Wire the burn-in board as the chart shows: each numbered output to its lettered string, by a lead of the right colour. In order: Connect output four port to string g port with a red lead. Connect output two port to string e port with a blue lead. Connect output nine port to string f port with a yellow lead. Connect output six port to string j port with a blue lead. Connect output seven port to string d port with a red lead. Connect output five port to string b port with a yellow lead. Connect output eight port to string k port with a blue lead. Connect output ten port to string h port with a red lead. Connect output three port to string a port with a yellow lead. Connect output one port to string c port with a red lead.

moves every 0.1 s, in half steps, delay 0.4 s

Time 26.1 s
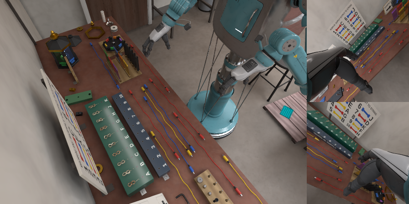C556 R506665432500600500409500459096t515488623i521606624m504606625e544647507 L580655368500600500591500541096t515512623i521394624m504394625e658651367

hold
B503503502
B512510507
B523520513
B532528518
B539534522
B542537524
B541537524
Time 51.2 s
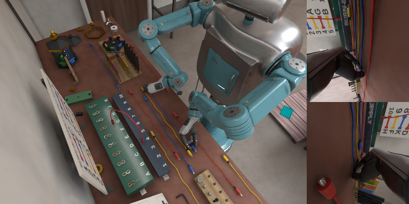C556 R492723423458564564415497447004t514533624i516560625m506543574e494652450 L546723334537564433586503551006t514468624i515437626m506457574e570648325

Rt501505498i500497498 Lt502494498i502509497m500500498
R499492499499500499500i501496498m500500497 L499494499501500501500t502490496i502513495m500500497
R495474494495500497500m500500497 L493476498505500503500t502488496i502513495m500500497
R488452487489500494500m500500497 L488454495512500505500t501490497i502511496m500500497
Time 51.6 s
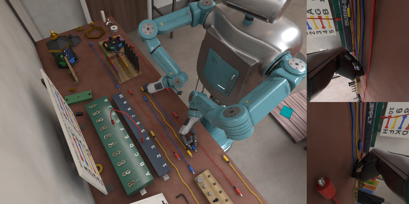C556 R492723423458564564415497447002t514534625i516559626m506543574e494652451 L546723334537564433586503551002t514465625i515440627m506457574e570648325

R484432479484500491500t501505499m500500497e488442532 L482438492517500507500t501493498i501506498m500500497e529442466
R480418472478500490500e489434539 L478430485519500510500t501494499i501505499m500500497e537436464
R477410465472500490500m500500497e492436548 L477430480523498511500m500500497e551440458
R474408462469500490500e496442552 L477432477526498514500t501493498i501507498m500500497e559448455
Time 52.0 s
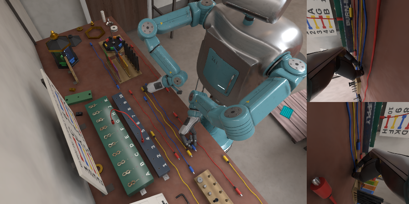C556 R492721423459566563415497447001t514535624i516558625m506544571e493650452 L546721334536566434586503551000t515465624i516443626m506457571e571646324

R473408460469500490500 L479434476526498514500t501494498i501506498
R473410460469498490500 L480436475526500514500m500499499
R473410460467498490500 L479436473525500516500
R471410459467498490500e505464541 L480438472525498516500
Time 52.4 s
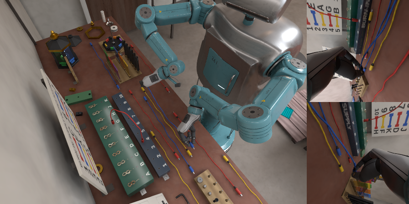C556 R488705416464578552415495448001t515535624i516559625m506544568e491637460 L541708331532577445586502552001t515465624i516442626m506456568e579634316

R471412456467498490500 L479440470526498514500
R470416454465496491500 L479442470527500516500
R467420451465496491500 L478444469529500517500e559490482
R465426448465496491500 L478448469529498517500
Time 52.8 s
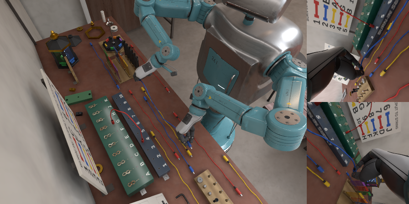C556 R482686407471590532415490449001t515535624i516559625m506544566e491628471 L536694327523589461585501552002t515465624i516442626m506456566e593626308

R462430443465496491500i500495499 L476452467530498519500
R460438437465494494500t501507498i501494498 L476458467530498519500
R459448432465494494500t501508498i501493498m500501498e497504484 L478464466530498519500
R456458429466494492500t501509497i501492497e498506477 L478470466531498520500
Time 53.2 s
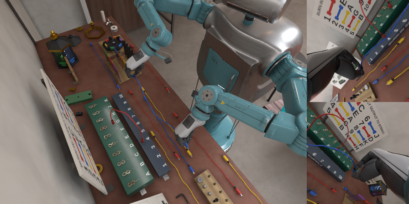C556 R476668396477597508415484450001t515535624i516559625m506544566e492623477 L531682321512597480585500553002t515465624i516442626m506455566e607623303

R453468426468494494500t501510497i501491497m500501498e497514470 L477478465531498520500
R453480424469494495500t501511497i501490497e497520460 L475484466531498520500
R452492422471494494500m500500499e498526459 L475490469530498522500
R454508421469492493500e498532453 L475500472529498520500
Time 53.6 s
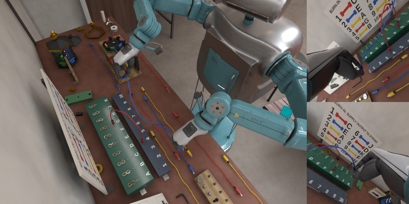C556 R468654382484597482415477452001t515535624i516558625m506544565e491623475 L526673315499600502584500554002t515465624i516442626m506455566e616625300

R456528421469492493500i502489496 L473508476529498520500
R463550426472492493500 L471520483527498519500
R474574438476494492500 L474532491522498515500
R487590453481494490500 L474542501515498511500
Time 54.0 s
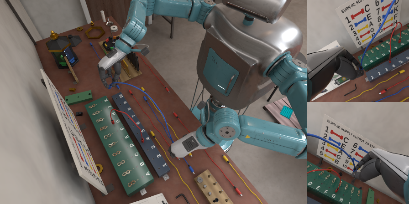C556 R458649365490591461416471454001t514536624i516558625m506545564e491627467 L520669309484596525583500555002t515465624i516442626m506455566e621629299

R498600464487494488500 L478548511509500508500
R506602473491496487500t501509497i501492497 L479552516508500506500
R516600475494498484500t501505498i500495498e508550479 L478558517507500505500
R525592477500498479500t501504499i500496499m500500501e510538478 L476564518507500505500e478522506
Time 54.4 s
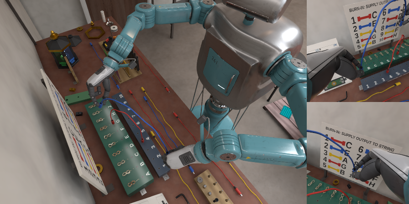C556 R451658349499582443417468455001t514535624i516558625m506545563e492637457 L514672306471586542582500557002t515465624i516442626m506455566e621635298

R537580481504498472500e513528475 L475568520508500506500e474524504
R543568485509498471500t501505499m500499502 L475570520508498506500
R546560488512500471500 L476576521508500506500
R535552491508500476500 L479572516
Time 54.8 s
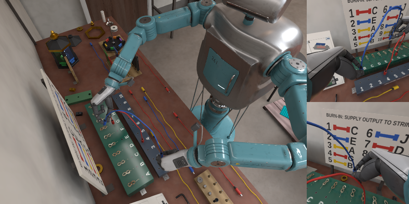C556 R452679342509577437415473455001t514535624i516558625m506545563e493650452 L509683309467582548582500557002t515465624i516442626m506455566e618641298

R517542495505500488500 L488558511
R506530500 L495538507
L500518503
hold
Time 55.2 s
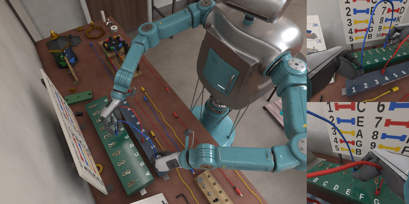C556 R462694339526577442412494453001t514535624i516559625m506544565e496655447 L503698313464577552583500556002t515465624i516442626m506455566e612648299

hold
hold
L500500500
hold
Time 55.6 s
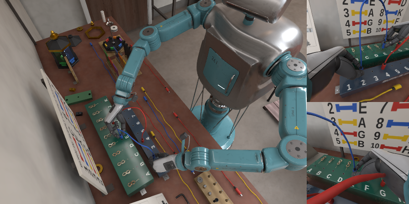C556 R464700338530577443412500453001t514535624i516559625m506544565e497658445 L502707315464577553583500556002t515465624i516442626m506455566e609652300

R500504500t501506498i501494498 L500502500t501493498i501507498
R500510500 L497506500497500503500m500500499
R500514500 L497510500
R499512499 L500512500499500501500
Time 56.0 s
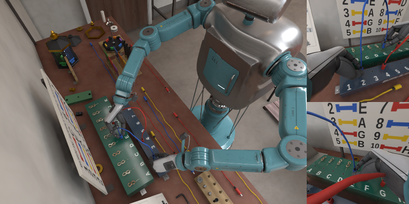C556 R464700338530577443412500453001t514535624i516559625m506544565e497658445 L502707315464577553583500556002t515465624i516442626m506455566e609652300

R500510500 L500510500
R501510499 L500508500
R500510500 L500510500
R500510500t501507498i501493498m500501499 L500510497t501492498i501508498m500500499
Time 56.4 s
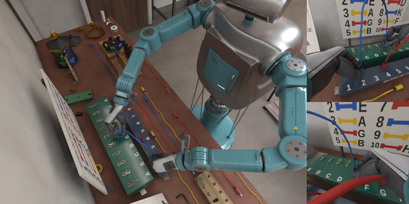C556 R464702338530577443412500453001t514535624i516558625m506544565e497659445 L501708315463577552583502556002t515465624i516442626m506455566e609653300

R500510500t501509498i501492498 L500512497t501491497i501509497m500500498
R500512500t501510497i501490497m500501498 L500512500t500490497i501511496
Rt501511496i502489496 L501512501500500500500t500488496i501512495
Rt501512496i502487496 Lt500487496i502513495
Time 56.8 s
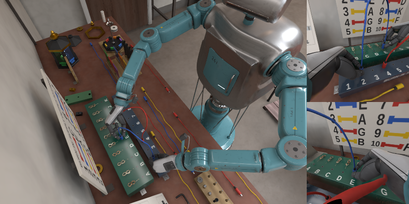C556 R464704338530577443412499453001t515535624i516558625m506544565e498660445 L501710315462577552583503556001t515465624i516442626m506455565e609654301

Rt501514495i502486495 Lt500486495i502515495
hold
Lm500499499
hold
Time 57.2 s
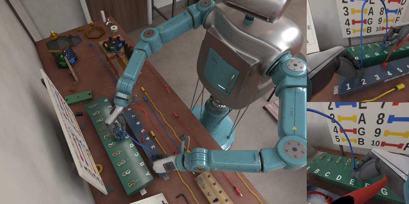C556 R464704338530576443412499453001t516536624i516558625m507545563e498660445 L501710315462577552583503556001t516464624i516442626m506455564e609654301

R501510499t501515495i503485494 Lt500485495i503516494
R501514499t502522491i504478490 L501512499t501478491i505524489
R501518501t502523491i504477490 L504518499t501477491i505525489e497498500
R501522501 L504522499t501476490
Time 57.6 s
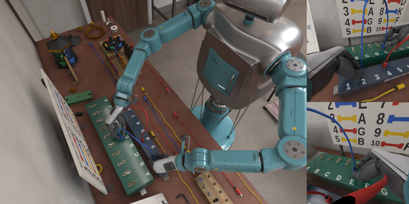C556 R464704338530576443412499453000t516536624i516558625m507545563e498660445 L501710315462577552583503556000t516464624i516442626m506455563e609654301

R501526501t502523491 L504524499
R500528500 L503528500
R500530500 L503530500
R500530500
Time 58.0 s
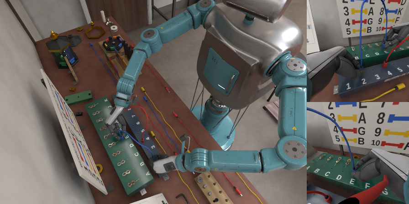C556 R464705338530576443412499453000t516536624i518557625m507545563e498661445 L501711315461576552582504556000t516464624i516443626m506454563e609654301

hold
hold
hold
hold
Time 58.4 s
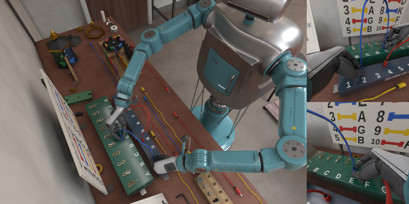C556 R464706338530576442412499453000t517537624i518557625m507545563e498662445 L501712315461576552582504556000t516464624i516443626m506454563e609654301

hold
Lt500477491i505525489
R501520499t501516494i501483493 Lt499484494i503518493
R501512499t500505499i500495499 L503514500t500495499i501505499
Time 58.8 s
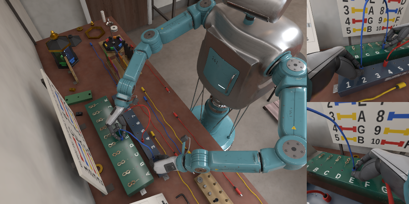C556 R464706339530576442412499453000t517537624i518558625m507545563e498662445 L501712315461576552582504556000t516463624i516443626m506454563e609654301

R501506499t500499500i500501500 L503508500t500501500i500499500
R501500499t500499500i500501500 L503504497t500501500i500499500
R500494503t500498500i500501500 L504496496t500502500i500499500
R495486510t500498500i500502500e492486509 L508484491t500502500i500498500
R492480518t500496500i500503500 L511472485499500499500t499505500i499494499m500500502
R485464532497500505500m500500501 L519458483496500498500i499495499m500501503
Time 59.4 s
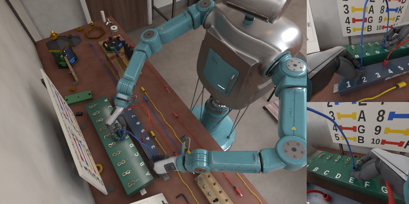C556 R464706339530577443412500453002t517535624i518559626m507545563e498662445 L502712315462577552582503556002t517465624i516441626m506454563e609654301

R480448544495500515500t499497500i498503500m500499505 L529452488494500500500m500502507
R481438554492500524500t499498500m500500506 L538458504489500502500i500499500m500501504
R488438556490500531500i498501499m500500506 L541468519483500502500m500502505
R493440555491500535500t499499500m500499505 L541472528479498500500m500501504
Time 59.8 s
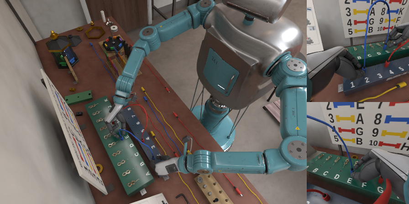C556 R463703341530577443412499453006t517532624i518562626m507545563e497659447 L504708312463577551582503556007t516468624i515437626m506455564e611652300

R496440552494502535500i499500500m500499504 L542474529477498499500i500501500m500501504
R500436548497504535500m500499504 L544474531476498497500t500501500
R503436546502506536500e496486549 L542472532475496493500m500499502e520482498
R507442544510510532500e496476538 L538472531472496487500
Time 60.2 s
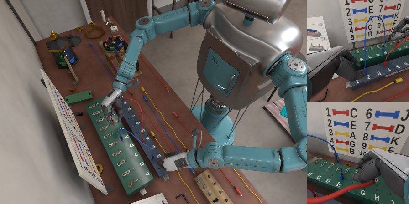C556 R459690352514577438414479454010t516530624i516564625m507545570e492656462 L512700313462582543582509556009t515470624i515435625m507457570e620648298

R513454545517512528500e497470527 L534476526470496481500
R516468542524514521500 L526482523470496478500
R517484541529516514500 L519490518472496477500m500500501
R517496541532516509500 L513494515473498479500
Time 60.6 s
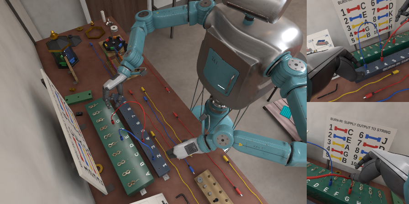C556 R458676363491578438421457457009t515529624i516564626m507543574e490655475 L521694319464590525581517556010t515471624i515435625m507457573e627647297

R517502541535516506500 L509496513474498477500
R519506539535514503500 L506498513474498477500
R520512538535512503500 L505502512476498479500
R519516537537512502500 L505504509476498479500
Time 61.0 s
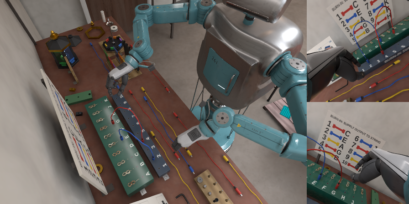C556 R461670373474585454423453458009t515529624i515564626m507543574e490649479 L527691323477597504582517555010t515471624i515435625m507457574e623642297

R522522537537512502500e500476476 L504508507477498477500
R522528537537512502500e500480476 L504512507477500477500
R522532540537510502500e501488475 L507514507476500479500
R525540540537510502500e500496479 L509520508477500480500
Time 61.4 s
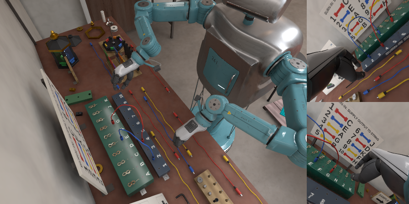C556 R464672382467592479420461455009t515529624i515564626m507543574e489643477 L529691325493599486583514554010t515471624i515435625m507457574e612638299

R526544541537508502500 L508522506477500480500
R527552540537506502500 L510528505477500480500e453498523
R529556541537506502500 L511530503477500480500
R530564543538506501500 L512532505477500480500
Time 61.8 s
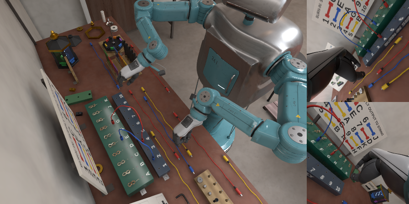C556 R469678392464593507417472452009t515529624i515564626m507543574e489640473 L531693326508595469585509552010t515471624i515435625m507457574e601636302

R533568540538504501500e503510465 L514538504477500480500
R533572540538504504500e505490458 L514540504477502480500
R533572540537502505500e509480449 L515542505477502480500
R533574540535502503500e513484440 L518548508477502483500
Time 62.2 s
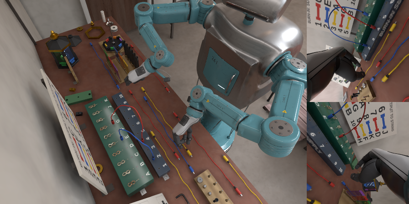C556 R475689402463587533415483450009t515529624i515564626m507543574e489641468 L534699326522586454586505551010t515471624i515435625m507457574e592636307

R532574536530502503500e516506440 L518554508480502486500
R524560524519502507500e512524457 L516552509484500491500
R519544512511500506500e510530472 L515542511489500497500
R510524505e505518488 L509524508
